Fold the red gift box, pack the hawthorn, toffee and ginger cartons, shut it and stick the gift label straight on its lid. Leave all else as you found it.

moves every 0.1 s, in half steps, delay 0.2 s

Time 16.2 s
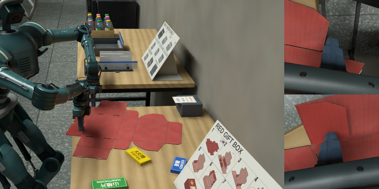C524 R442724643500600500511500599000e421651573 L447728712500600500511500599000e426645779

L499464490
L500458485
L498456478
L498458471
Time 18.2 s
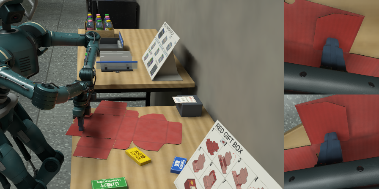C524 R442724643500600500511500599000e421651573 L443725681500600500512500599000e442647753

hold
R500476500 L500474500
R504438499 L504434499
R516406491 L520404499
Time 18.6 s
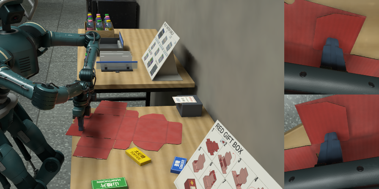C524 R442724643500600500511500599000e421651573 L443725680500600500512500599000e442646752

R527406476 L539404500
R553436452 L578436497e502466493
R578470431 L611472495e508484477
R591492417 L629494494e513496463
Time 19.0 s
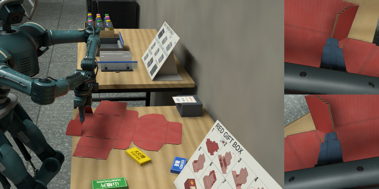C524 R445708640500600500511500599000e420644571 L448709680500600500511500599000e442639754

R595500414 L633500495
R595500416 L634502496
R593504416498502501500 L626512497
R591508417 L599544498
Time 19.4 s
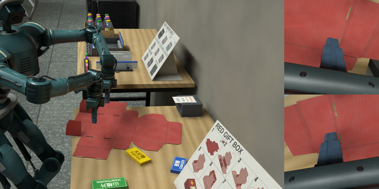C524 R462704625499600500511500599000e417642566 L472705679499600500511500599000e444637748

R588518420 L568576498
R567548440e515520525 L535594499e501546465
R542580464e513532525 L512590499e499540475
R517594485 L500568500
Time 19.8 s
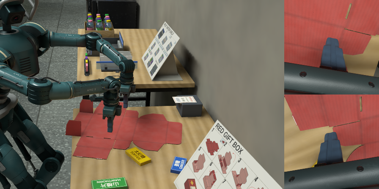C524 R479705609499600500512500599000e418643568 L492711678499600500511500599000e447644735

R505586495 L498544501
R500564500499498498500 L501520502
R499540502 L500510500
R501522502
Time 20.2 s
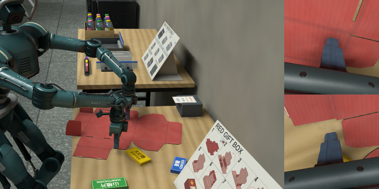C524 R487722602499600500512500599000e420651573 L495727678500600500512500599000e446651732

hold
hold
R503508512
R505504519500502500500
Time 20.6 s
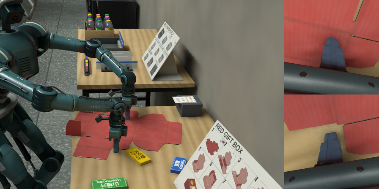C524 R487726602500600500511500599000e420653573 L495727678500600500512500599000e446651732

R507504527
R504502522
R502490514
R502476508
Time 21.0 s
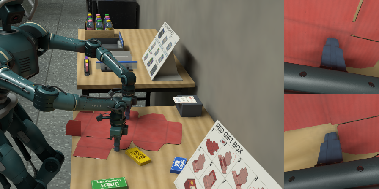C524 R487726605500600499512501599000e421653575 L495727678500600500512500599000e446651732

R501464512
R503458518
R505456526e505472505
R505458532
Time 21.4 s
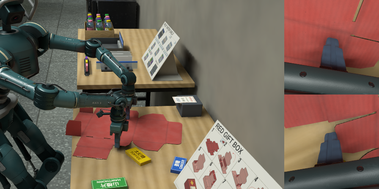C524 R487721606500600499512501599000e421652575 L495727678500600500511500599000e446651732

R505460540
R506466546
R506476552
R508486558
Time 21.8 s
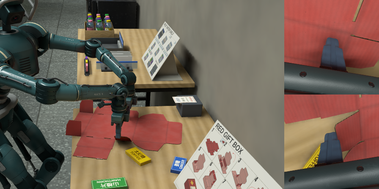C524 R488712612500600499512501599000e423647576 L495727678500600500511500599000e446651732

R508500558
R508512558
R507524554
R507528550
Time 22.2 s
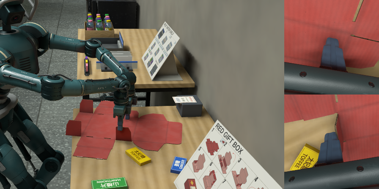C524 R489709623500600500512500599000e426646583 L495727678500600500511500599000e446651732

R506536544
R505542540e509516539
R504548530
R502548522
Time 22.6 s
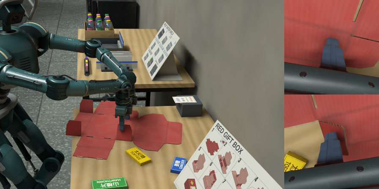C524 R491715633500600500512500599000e429649592 L495727678500600500511500599000e446651732

R501540512
R502528506
R502516501
hold
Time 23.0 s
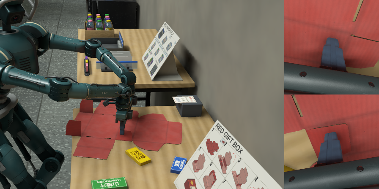C524 R491723637500600500512500599000e430653598 L495727678500600500511500599000e446651732

hold
L502488514
L503468534
L509464570
R500516500 L511478599
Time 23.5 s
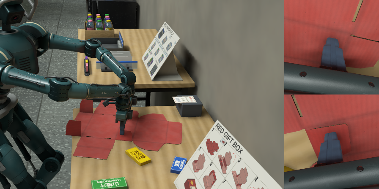C524 R491723637500600500512500599000e430654598 L494726679500600500512500599000e446650733

L513490615e481484582
L513500608e480488570
L510520580
L505540548
